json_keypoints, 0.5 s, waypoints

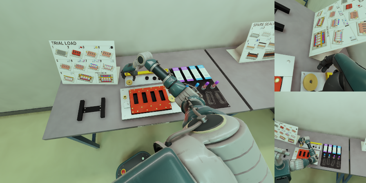R 596 -246 937, 0 0 -100, 78 63 0, 55, tips 15 12 125, 24 81 126, 6 82 125, -10 40 66, -21 39 59. Base. Head -30 56. Camera 115 -40 1540, 48 -28 -83, -50 -87 0
{"arm": {"points": [596.4, -246.1, 1056.8, 567.1, -269.7, 936.9, 625.3, -222.4, 936.8], "thumb": [15.0, 11.5, 124.8], "index": [23.6, 81.5, 125.6], "middle": [6.4, 81.6, 125.2], "ring": [-9.7, 40.2, 66.0], "little": [-21.3, 39.0, 59.4]}, "base": [0.0, 0.0, 0.000], "head": [-0.521, 0.979]}

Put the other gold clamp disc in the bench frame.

{"arm": {"points": [595.1, -245.2, 1017.3, 565.7, -269.0, 897.4, 624.2, -221.5, 897.3], "thumb": [15.0, 11.3, 124.8], "ring": [-9.7, 40.2, 65.5], "little": [-20.7, 39.1, 58.6]}, "base": [-0.1, -0.2, 0.000], "head": [-0.518, 0.977]}
